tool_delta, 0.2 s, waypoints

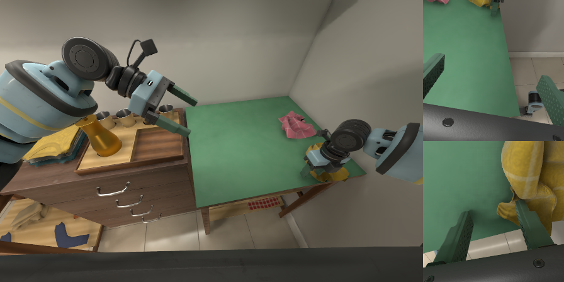R 384 490 265, 1 100 -1, 99 -1 12, 51. L -57 226 285, 82 57 -6, -7 0 -100, 110. Base. Camera 510, 0 75 66, 100 0 0

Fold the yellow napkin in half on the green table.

R500500511500500500500 L499500500500499499500
